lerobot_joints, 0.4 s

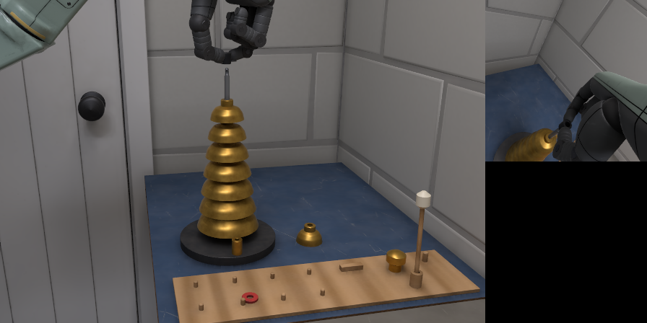R joints 11 16 118 21 -102 -20, 597 -8 294, -2 6 -100, 94 34 0, 2, tips 23 39 128, 25 68 130, 8 54 75, -13 52 67. Torso joints 837. Base. Camera 411 -748 400, 26 91 -32, 96 -27 0
{"j1.pos": 11.2, "j2.pos": 16.2, "j3.pos": 118.0, "j4.pos": 21.3, "j5.pos": -101.9, "j6.pos": -19.7, "grip.pos": 2, "thumb_x.pos": 23.1, "thumb_y.pos": 39.4, "thumb_z.pos": 128.5, "index_x.pos": 24.9, "index_y.pos": 67.9, "index_z.pos": 130.3, "middle_x.pos": 8.0, "middle_y.pos": 53.7, "middle_z.pos": 75.2, "ring_x.pos": -13.4, "ring_y.pos": 52.1, "ring_z.pos": 67.2, "t1.pos": 836.8, "forward.pos": 0.0, "left.pos": 0.0, "turn_left.pos": 0.0}

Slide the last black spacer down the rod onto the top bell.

{"j1.pos": 11.2, "j2.pos": 15.2, "j3.pos": 116.4, "j4.pos": 21.1, "j5.pos": -99.5, "j6.pos": -20.7, "grip.pos": 0, "thumb_x.pos": 23.5, "thumb_y.pos": 47.5, "thumb_z.pos": 125.3, "index_x.pos": 26.4, "index_y.pos": 59.4, "index_z.pos": 125.5, "middle_x.pos": 8.0, "middle_y.pos": 53.3, "middle_z.pos": 76.0, "ring_x.pos": -13.4, "ring_y.pos": 52.2, "ring_z.pos": 67.2, "t1.pos": 836.8, "forward.pos": -0.3, "left.pos": 0.0, "turn_left.pos": 0.0}
